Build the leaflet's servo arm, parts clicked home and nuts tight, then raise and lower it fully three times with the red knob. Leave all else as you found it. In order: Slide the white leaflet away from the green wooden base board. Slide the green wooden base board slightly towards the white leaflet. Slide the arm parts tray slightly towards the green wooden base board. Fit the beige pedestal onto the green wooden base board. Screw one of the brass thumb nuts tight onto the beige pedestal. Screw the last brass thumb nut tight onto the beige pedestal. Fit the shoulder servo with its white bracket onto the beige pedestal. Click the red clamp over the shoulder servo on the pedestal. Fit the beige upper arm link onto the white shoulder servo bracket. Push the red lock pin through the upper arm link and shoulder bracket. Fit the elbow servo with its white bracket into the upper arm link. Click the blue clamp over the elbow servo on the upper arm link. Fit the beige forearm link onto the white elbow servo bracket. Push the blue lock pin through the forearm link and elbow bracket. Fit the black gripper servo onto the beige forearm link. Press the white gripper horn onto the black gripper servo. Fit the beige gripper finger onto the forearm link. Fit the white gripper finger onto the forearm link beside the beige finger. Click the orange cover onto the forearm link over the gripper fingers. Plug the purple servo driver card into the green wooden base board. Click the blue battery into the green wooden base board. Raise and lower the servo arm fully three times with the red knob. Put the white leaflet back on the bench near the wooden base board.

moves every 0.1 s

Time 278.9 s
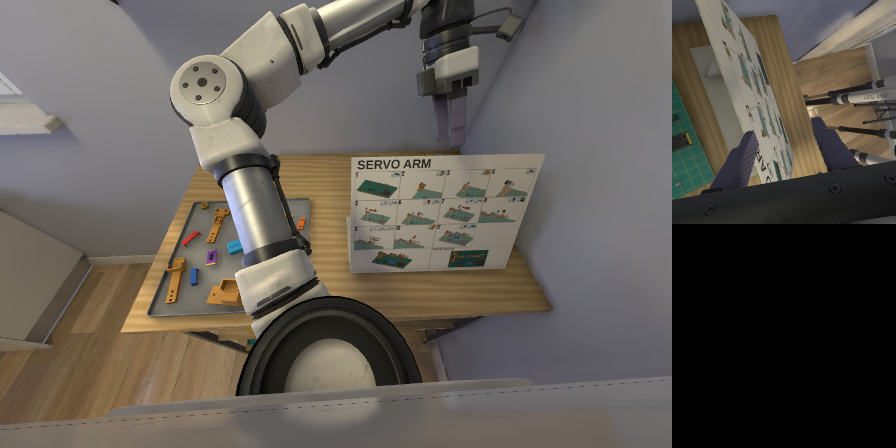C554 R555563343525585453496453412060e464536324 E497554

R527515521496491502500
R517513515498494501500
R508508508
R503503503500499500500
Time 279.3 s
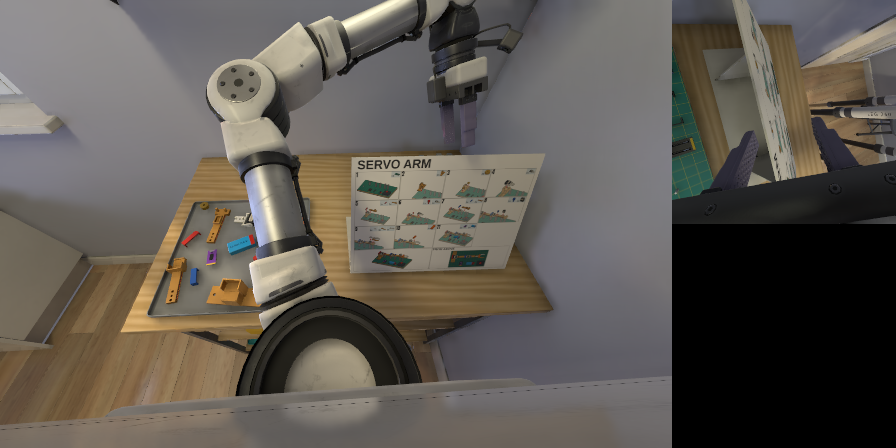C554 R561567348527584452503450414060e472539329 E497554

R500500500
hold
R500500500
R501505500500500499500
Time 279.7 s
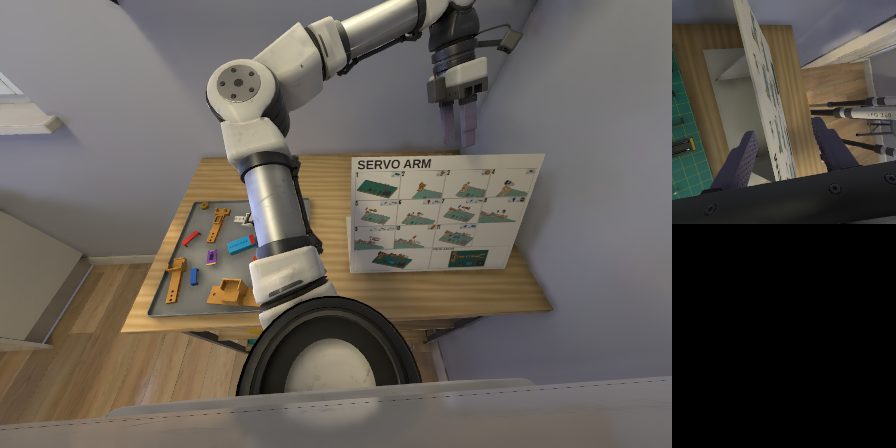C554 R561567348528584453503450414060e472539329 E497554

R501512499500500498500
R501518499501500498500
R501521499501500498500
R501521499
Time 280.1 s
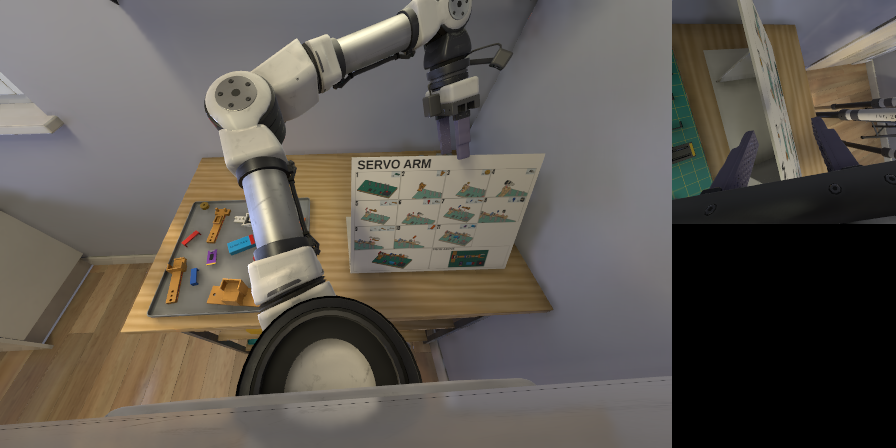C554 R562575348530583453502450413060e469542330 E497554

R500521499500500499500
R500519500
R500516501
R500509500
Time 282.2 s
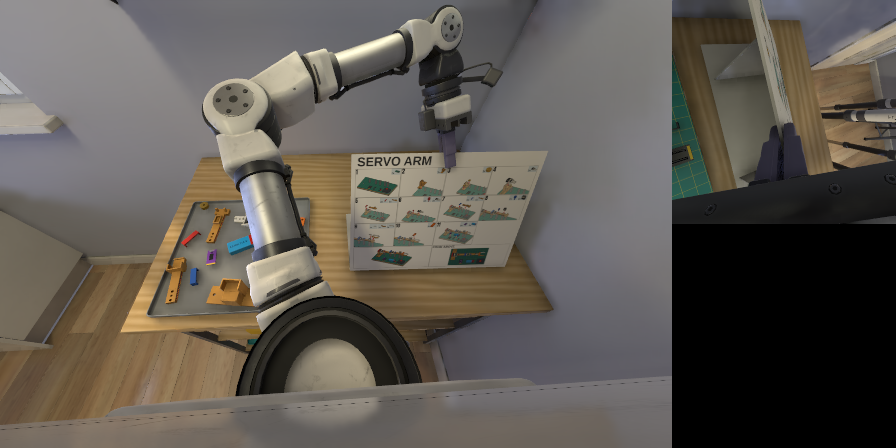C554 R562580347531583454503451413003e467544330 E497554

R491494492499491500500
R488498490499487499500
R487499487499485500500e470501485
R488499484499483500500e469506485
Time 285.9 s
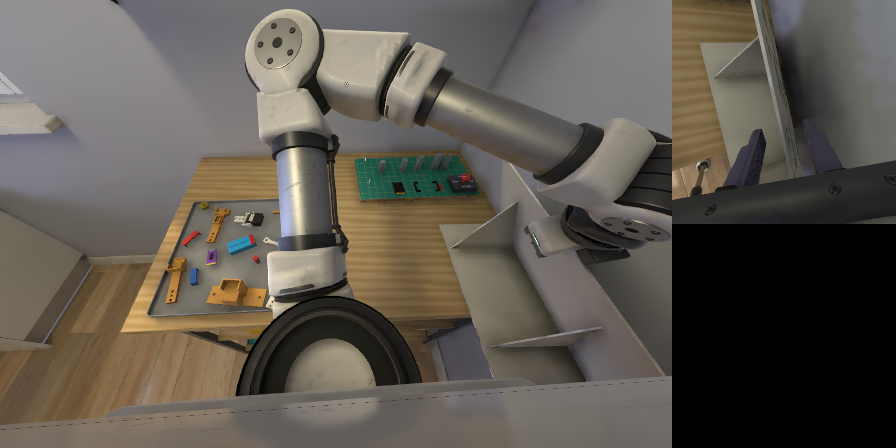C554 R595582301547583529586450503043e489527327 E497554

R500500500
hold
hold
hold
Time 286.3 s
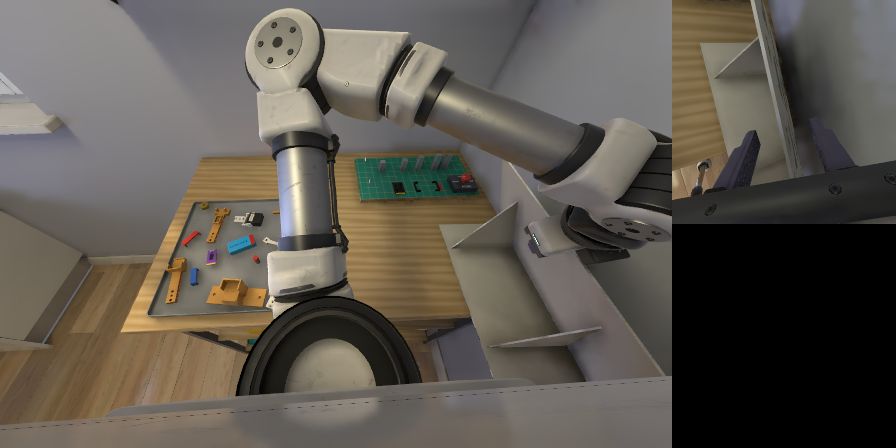C554 R595582301547583529586450503056e489527327 E497554

R500493500e500507505
R500480500e505517511
R500470500e509523514
R500467500e513523514
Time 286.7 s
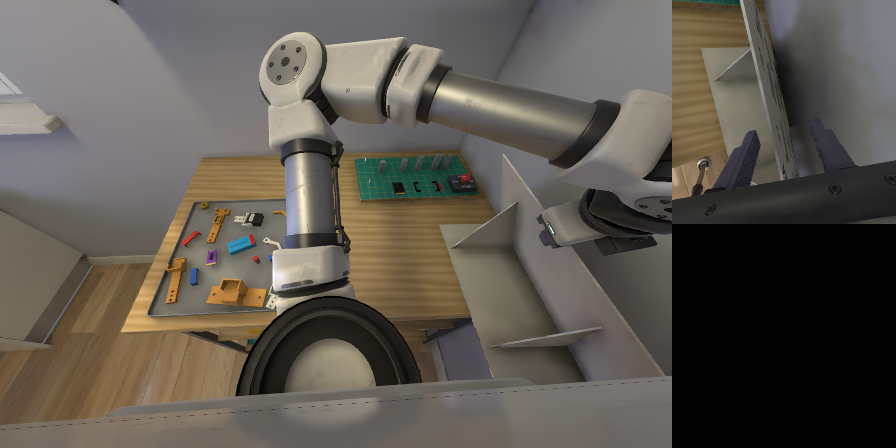C554 R595574301548583529586449503056e490532330 E497554

R499471502499499500500e514522512
R498479506498498500500e512521510
R495486515496495500500e503519508
R491488528493491501500e492514505
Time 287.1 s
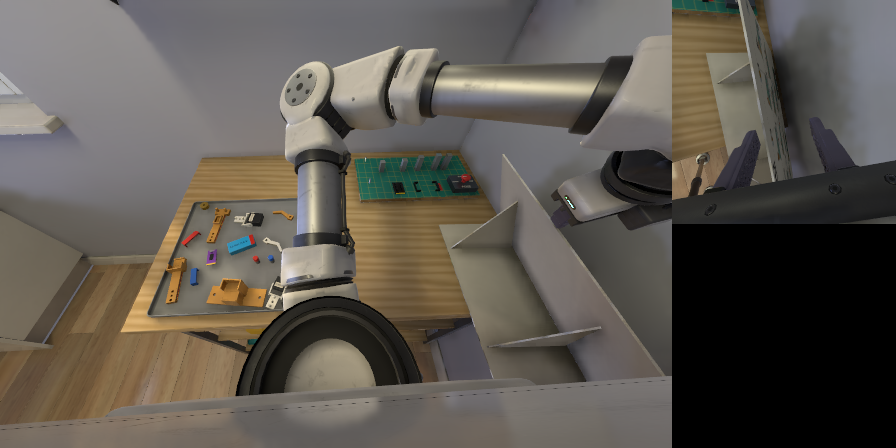C554 R593566305546584528586450509056e494541335 E497554

R486489542489486501500
R483492554486481501500
R480498561485478502500e474505498
R480505563485477503500e477505498
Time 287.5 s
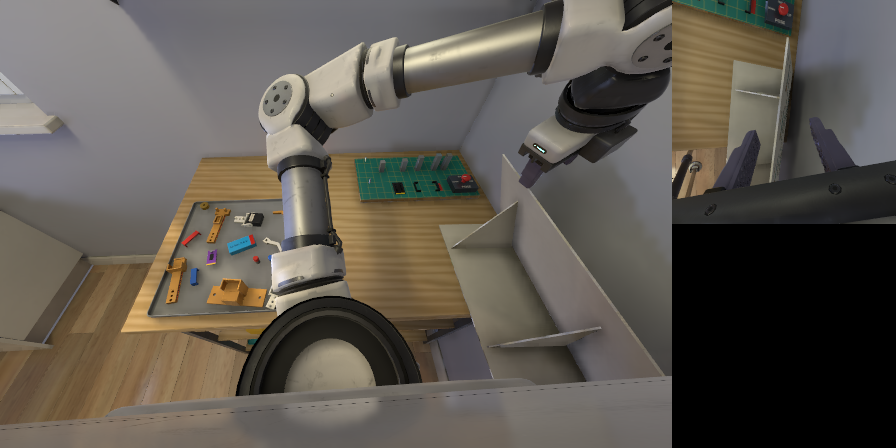C554 R586563327537590522580457541056e486545335 E497554

R480515561487478503500
R482528557488479503500
R482537555489480503500
R482539554490480503500
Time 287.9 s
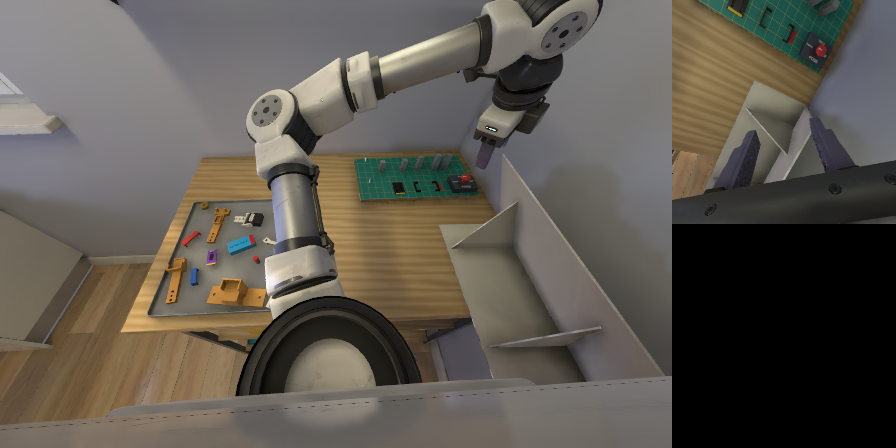C554 R579575350528595515566470569056e479550335 E497554

R482539553491479504500
R483538553491479504500e501517504
R483538553492479504500e505518505
R483539553492479505500
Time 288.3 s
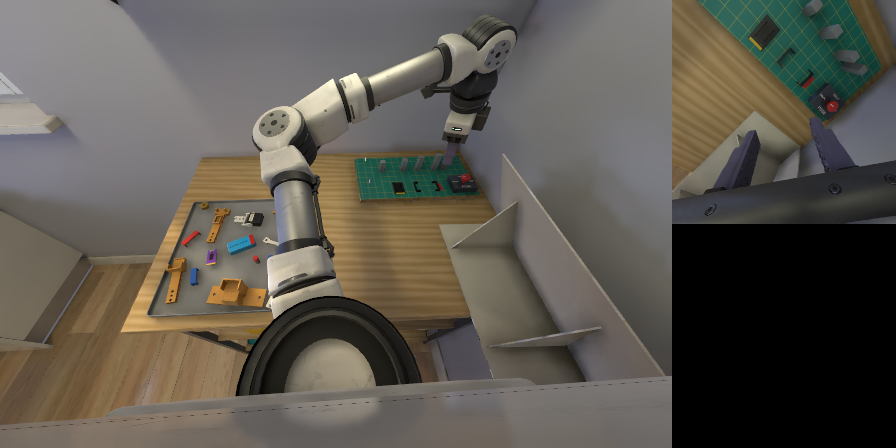C554 R572590372519598509544483588056e479557337 E497554

R483539553493479506500
R483539552493479506500
R483540551494480505500
R484541550495480505500
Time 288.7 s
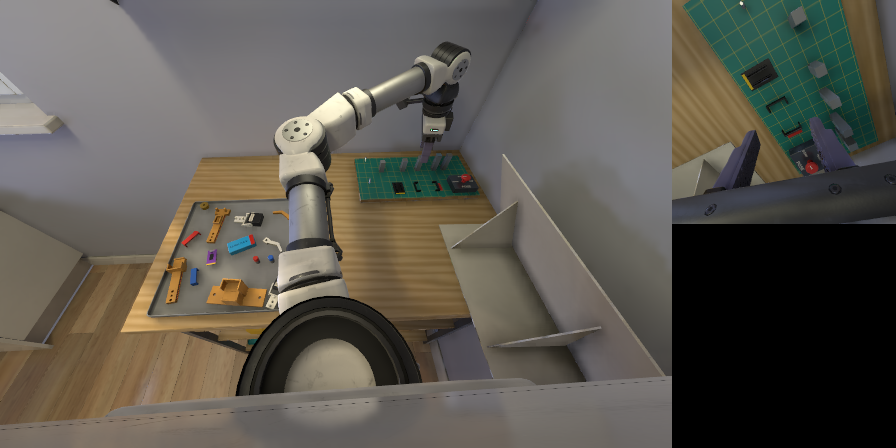C554 R564607393509600503517496598056e486563339 E497554

R486540546496482505500
R489537539497484505500
R492532529498488504500
R495525518499493503500
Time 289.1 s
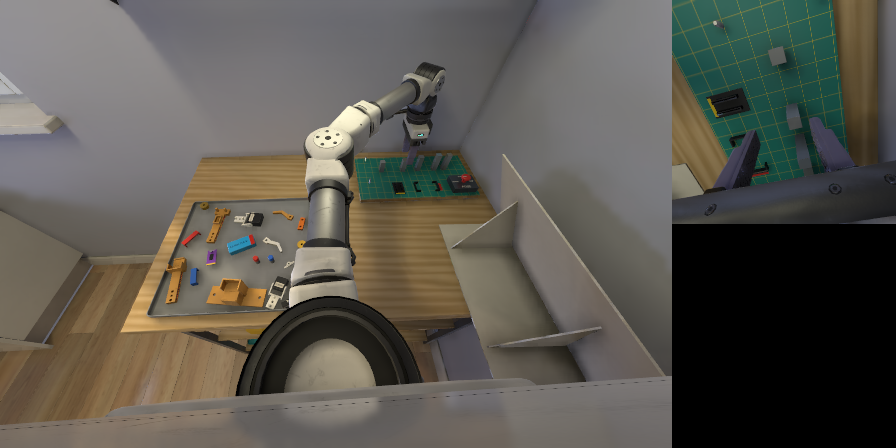C554 R560621407503600498497502600056e498568341 E497554

R498516509500497501500
R500507504
hold
hold
hold
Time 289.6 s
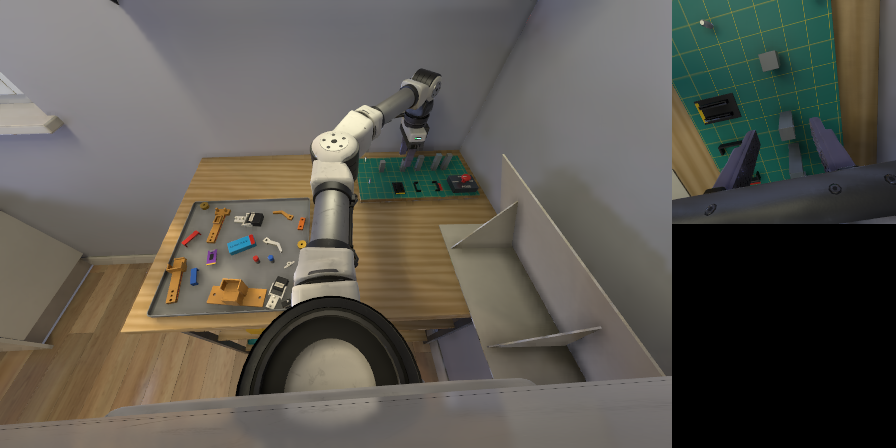C554 R559624409502600498495502600056e500570341 E497554

R500500500500500500474
hold
hold
hold
hold
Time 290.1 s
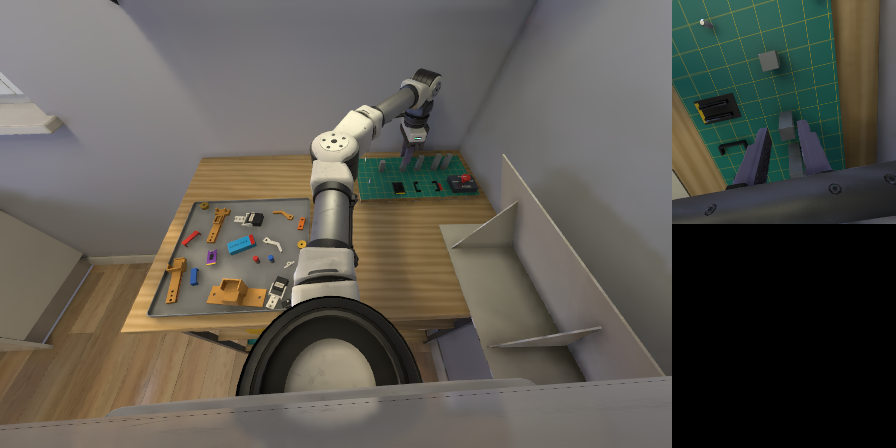C554 R559624409502600498495502600030e500570341 E497554

hold
R502504501501500501500
R504512502501499502500
R505518502501499502500
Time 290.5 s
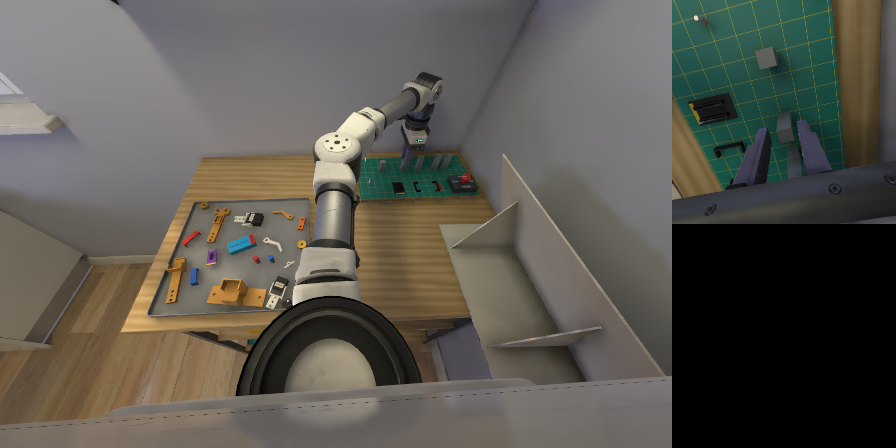C554 R560627409501600499494501600030e502571341 E497554

R503521501
R501516500
R500508500
hold
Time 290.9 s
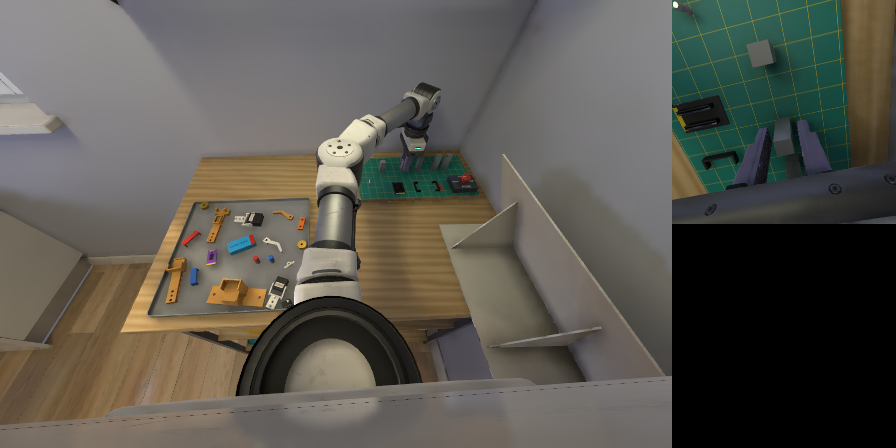C554 R561633409500600500494500600030e503574341 E497554

hold
R500500500500500500470
hold
hold
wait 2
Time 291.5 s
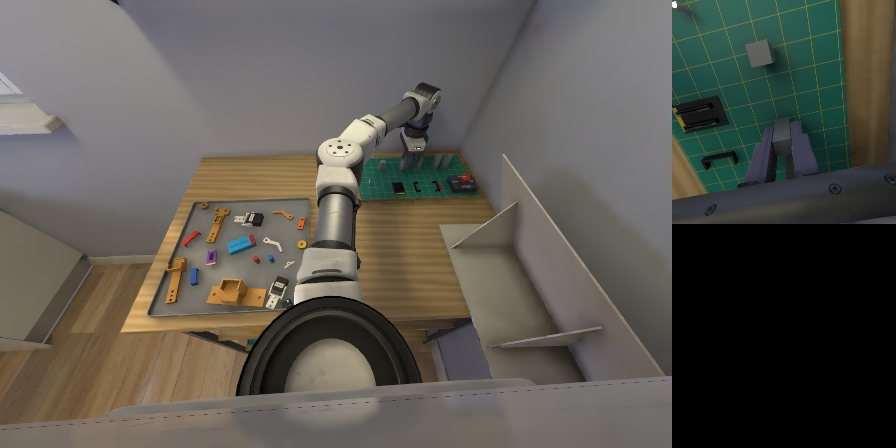C554 R561633409500600500495500600016e503574341 E497554

hold
R499500499
R496500496
R492500492
R488500487
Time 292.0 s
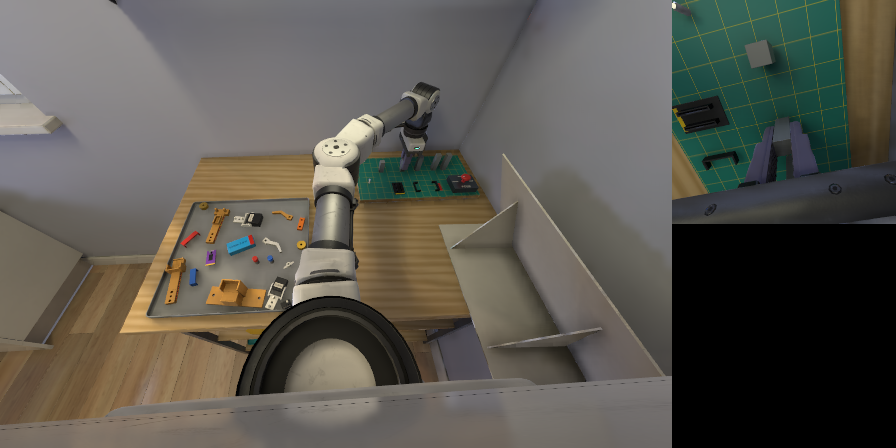C554 R560633408501600500494500600016e501574340 E497554

R485501484
R483501483500501501500
R482500485
R482500486
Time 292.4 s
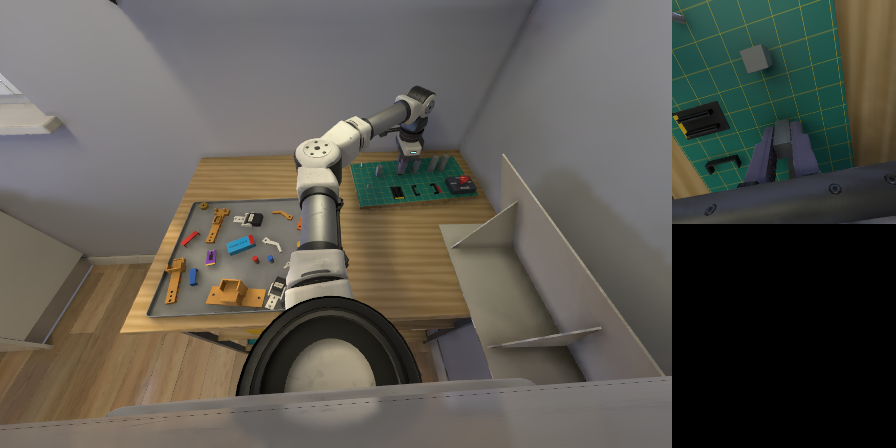C554 R556633403502600500493500600017e492574340 E497554

R484500488
R488500492
hold
R495499498
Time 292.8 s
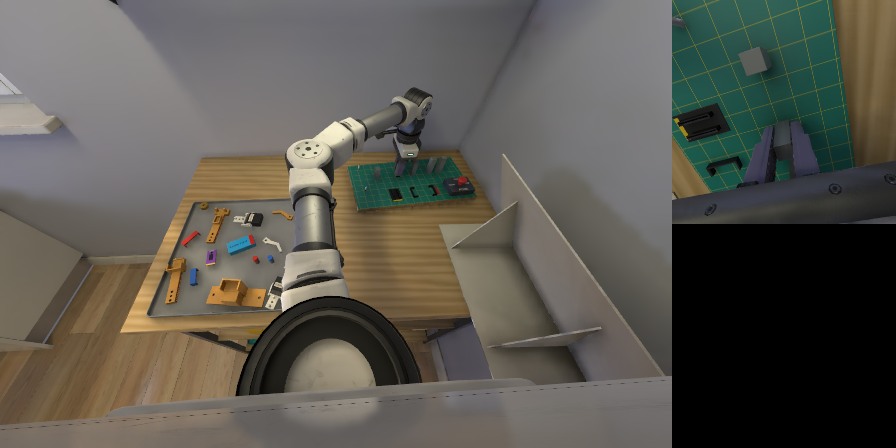C554 R554633402501600500493500600017e488574340 E497554

R498499501
hold
hold
R497499501501502501510
hold
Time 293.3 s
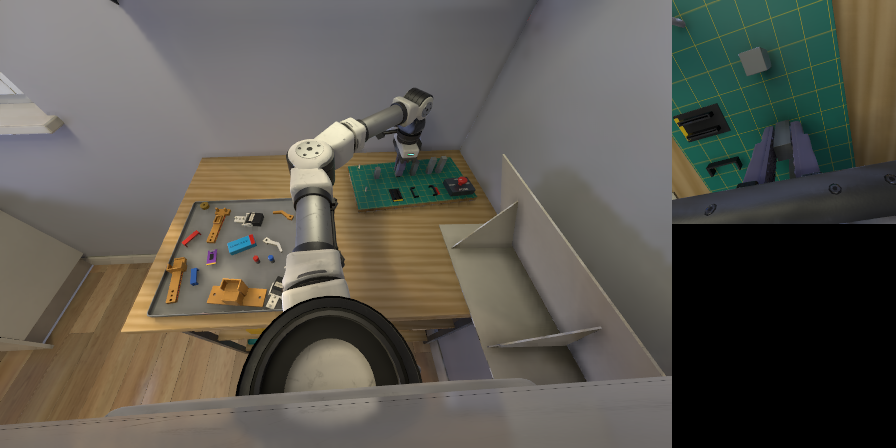C554 R554633402501600500493500600017e488574340 E497554

hold
hold
hold
R500500500500501501500
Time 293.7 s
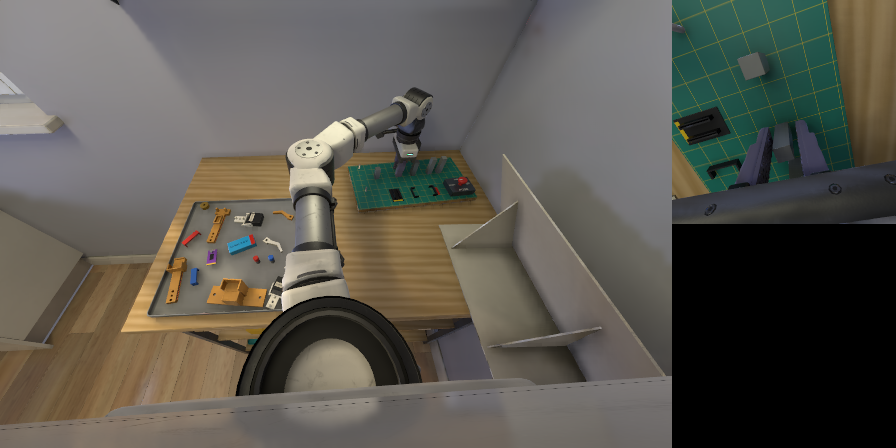C554 R554633402501600500494500600027e488574340 E497554

hold
R501494500
R500485500
R498472500
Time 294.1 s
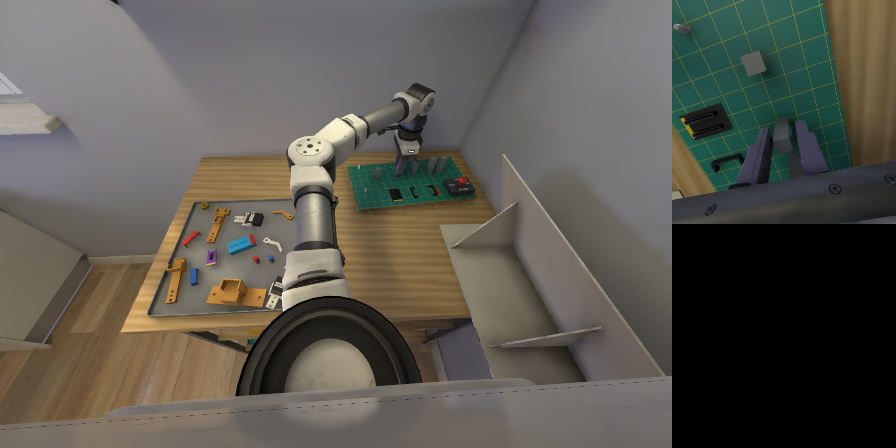C554 R554629402500600500495500600027e489573340 E497554

R492465498
R473469493e473488495
R451478488
R436490486
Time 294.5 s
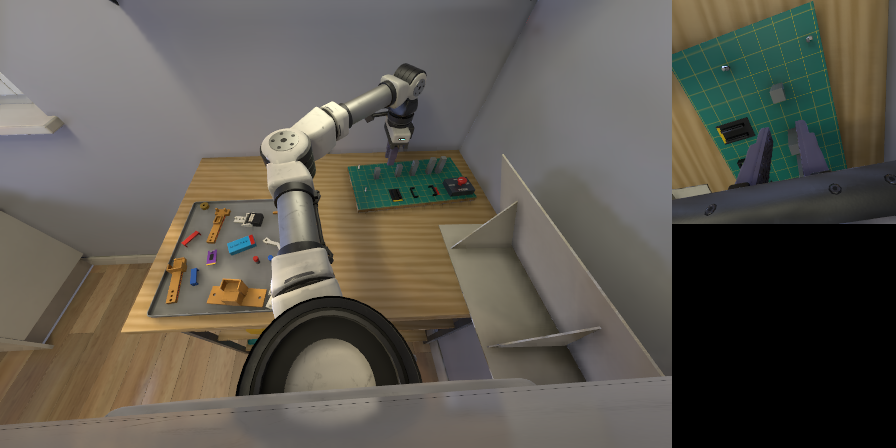C554 R541618399500600501495499600027e479568338 E497554

R434497484
R434504484
R434507484
R433509484
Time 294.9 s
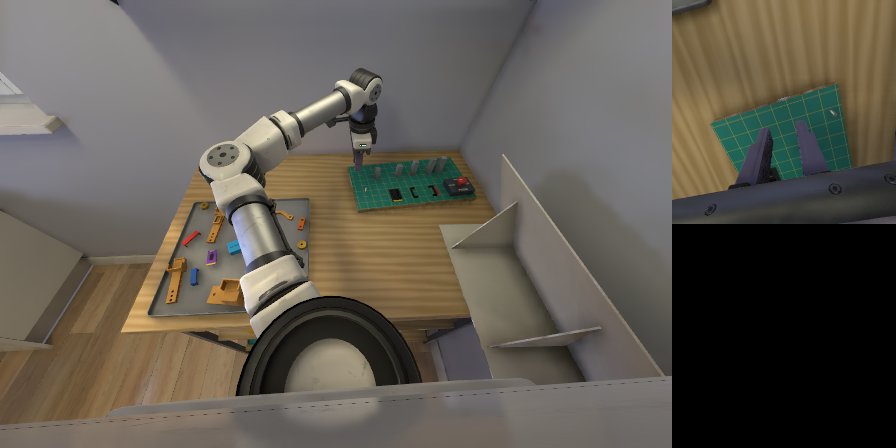C554 R514619392500600501495499600027e455568329 E497554

R434509484e453508468
R434508484e456509466
R434508484e460507465
R434507484e464506465
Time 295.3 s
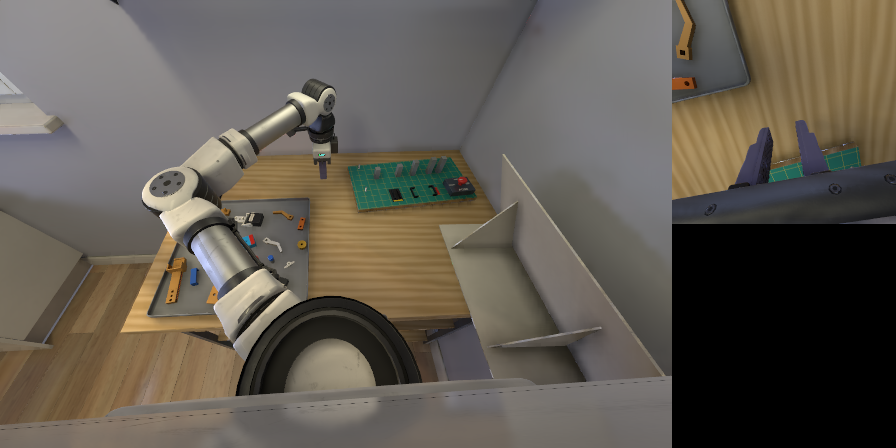C554 R487622386500600501495499600027e436570315 E497554

R435510483
R436510485
R437514485
R444516487
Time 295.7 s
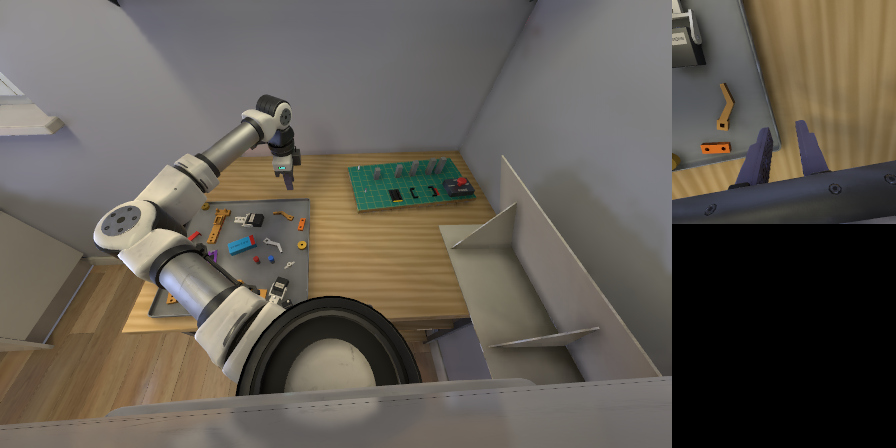C554 R461627380500600501495499600027e424575300 E497554

R454517489
R469516492
R481515495
R492510498
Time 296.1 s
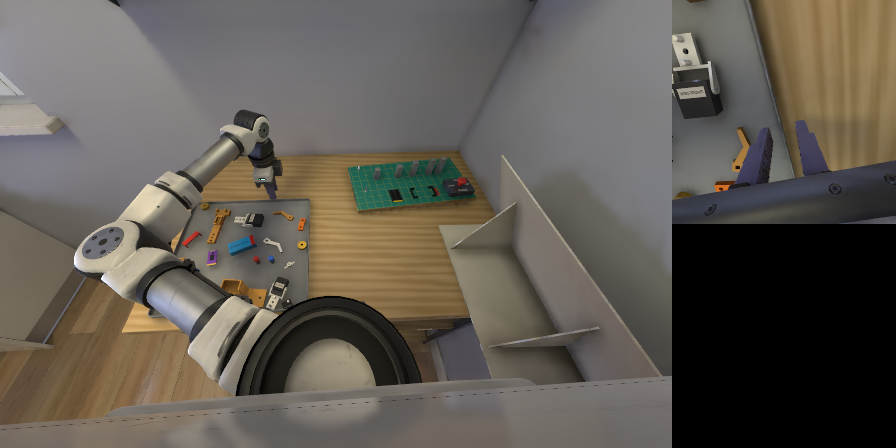C554 R450634377500600501495499600027e419578292 E497554

hold
hold
hold
R500500500499501500493
hold
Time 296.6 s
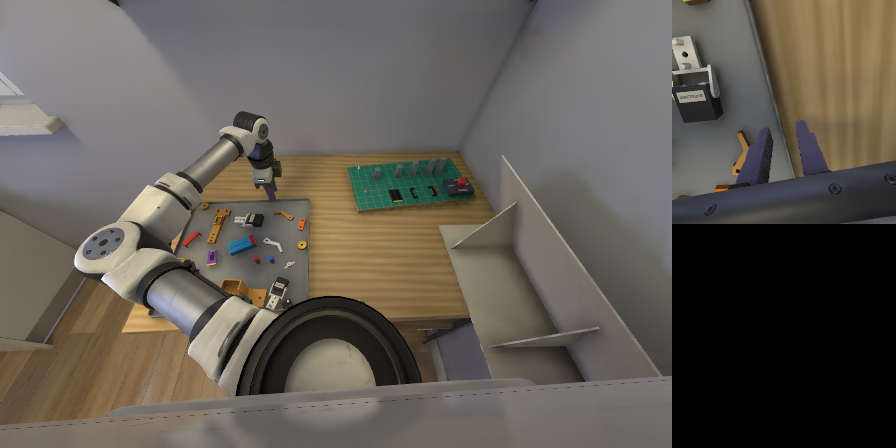C554 R450634377500600500495500600027e419578292 E497554

R500500500500500500500
hold
hold
hold
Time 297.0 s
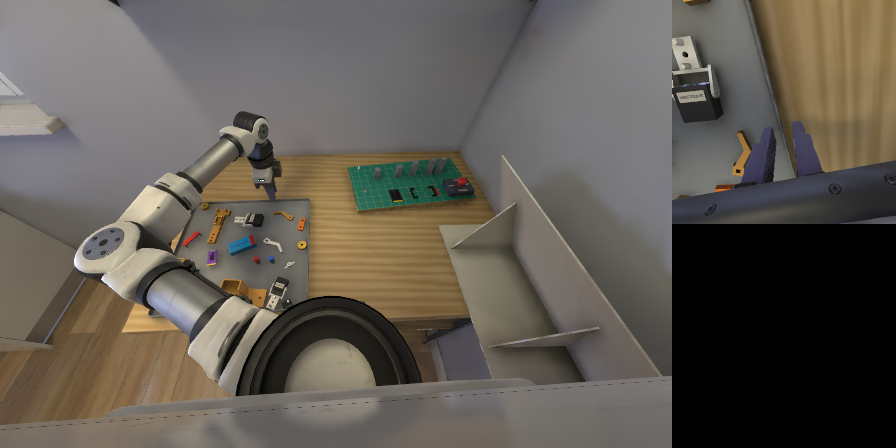C554 R450634377500600500495500600020e419578292 E497554

R501503499
R503509496
R504514496
R503516497
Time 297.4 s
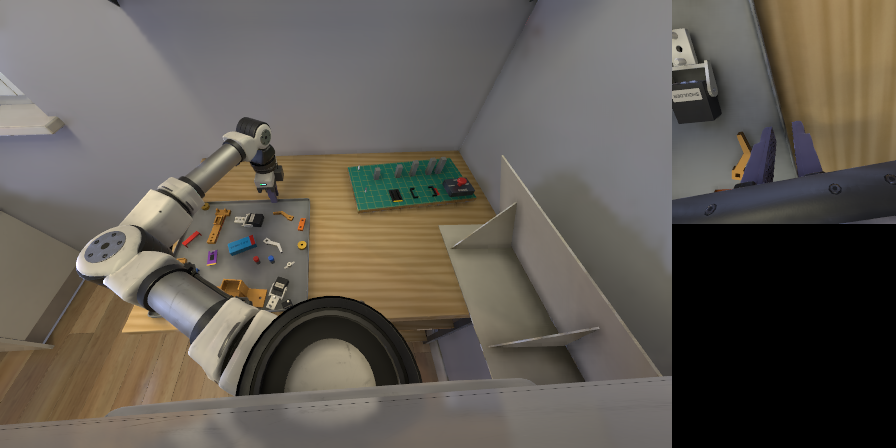C554 R451638376500600500495500600020e419579291 E497554

R501513499
hold
hold
R500500500
hold
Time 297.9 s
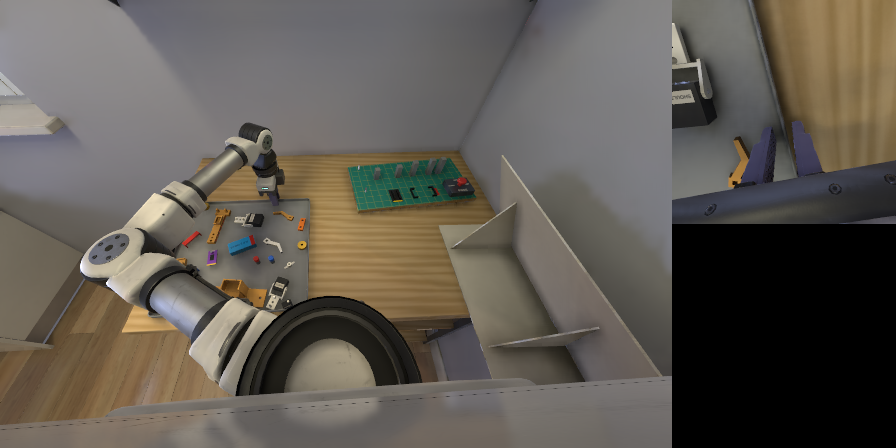C554 R451641375500600500495500600020e419581291 E497554

R500500500499500501480
hold
R500500500500500500500
hold
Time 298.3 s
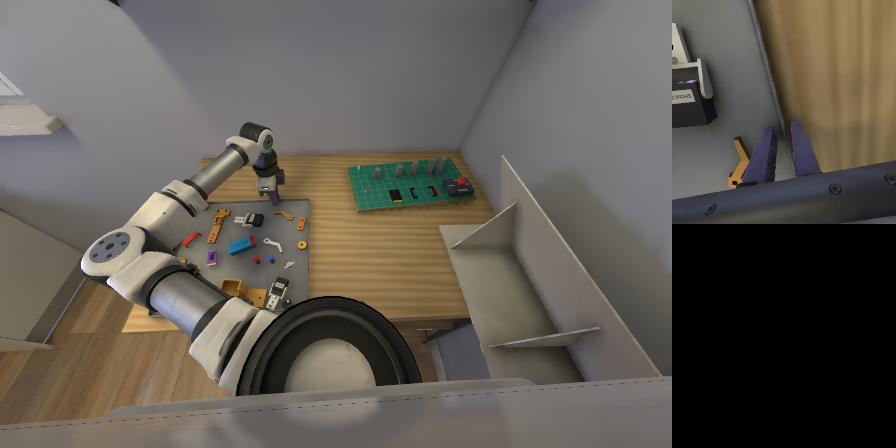C554 R451641375500600500495500600010e419581292 E497554

hold
hold
R501500503
R503500507
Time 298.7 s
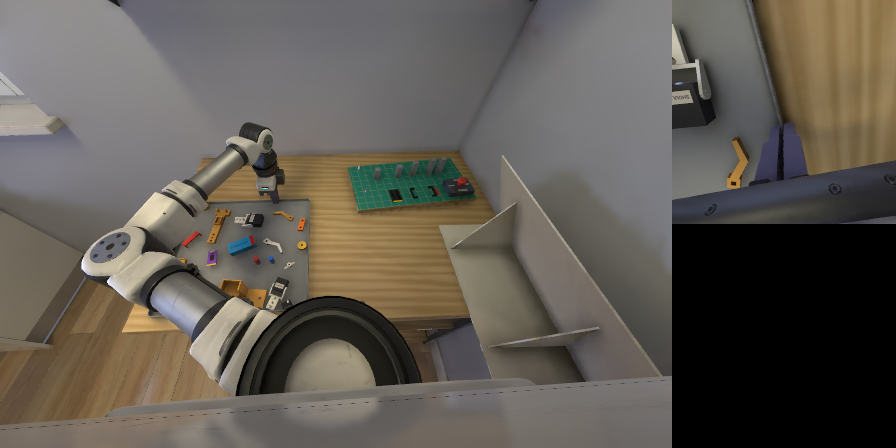C554 R451641376500600500495500600003e419581292 E497554

R505500513
R507500518
R507500519
R506500516
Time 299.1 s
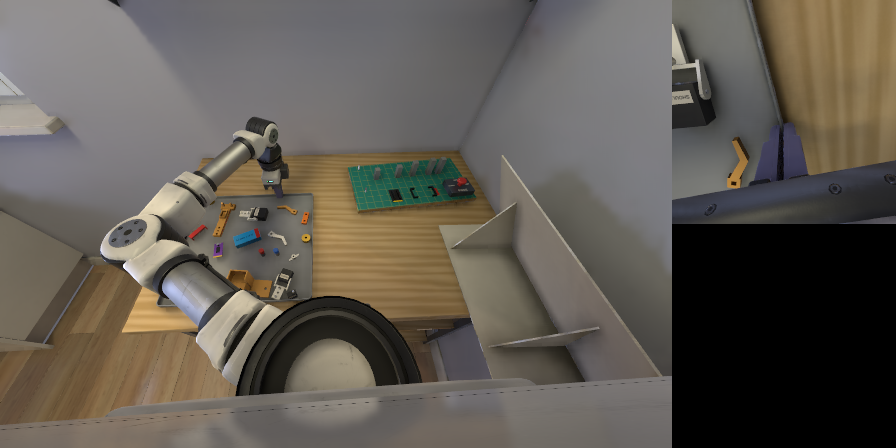C554 R454641382500600499495501600003e423581298 E497554

R503500510
R502500505
hold
hold
R500500501500500500540
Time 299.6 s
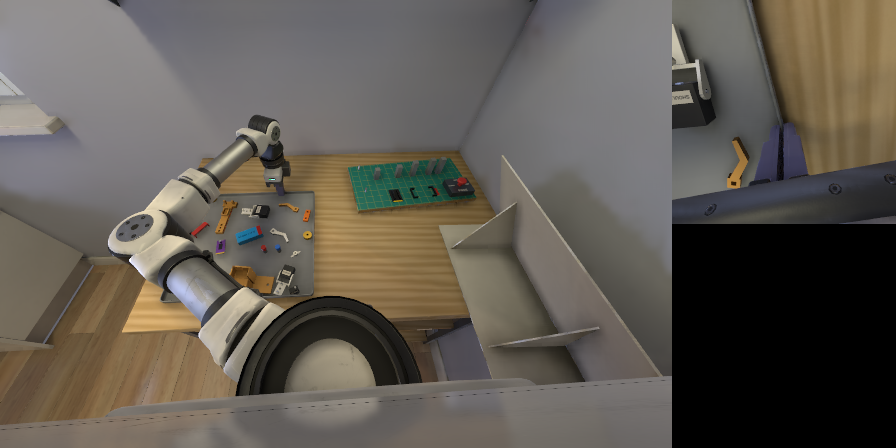C554 R454641384500600500495500600003e424581300 E497554

R500500501500500500540
R500500500500500500540
R500500500500500500540
R499500500500500500540
